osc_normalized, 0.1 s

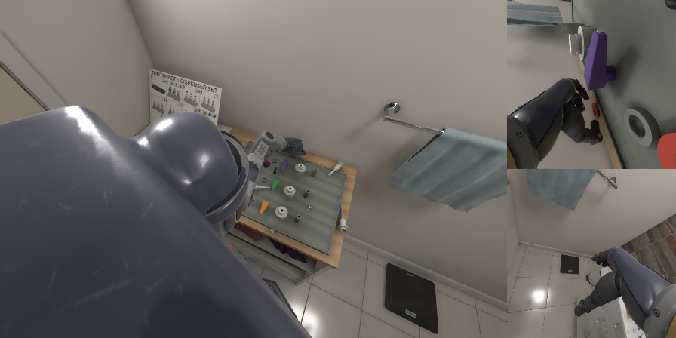R 412 -360 289, 0 0 -100, 100 9 0, 96, tips 15 -12 123, 21 106 124, 4 106 125, -13 107 122, -28 104 102. L 590 504 13, 60 44 -67, -60 80 0, 30, tips 16 -16 107, 16 -78 108, 6 -44 74, -10 -40 66, -22 -39 59. Base. Head 58 53. Camera 73 63 720, 31 50 -80, 85 -53 0

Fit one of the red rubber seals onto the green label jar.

[0.000, 0.000, 0.000, 0.000, 0.000, 0.000, -1.00, 0.000, 0.000, 0.000, 0.000, 0.000, 0.000, 0.000, 0.000, 0.000, 0.000, 0.000, 0.000, 0.000, 0.000, 0.000, 0.021, 0.013, -0.023, 0.000, 0.000, 0.000, 0.38, 0.000, 0.000, 0.000, 0.000, 0.000, 0.000, 0.000, 0.000, 0.000, 0.000, 0.000, 0.000, 0.000, 0.000, 0.000, 0.000, 0.000, 0.000, 0.000, 0.000]
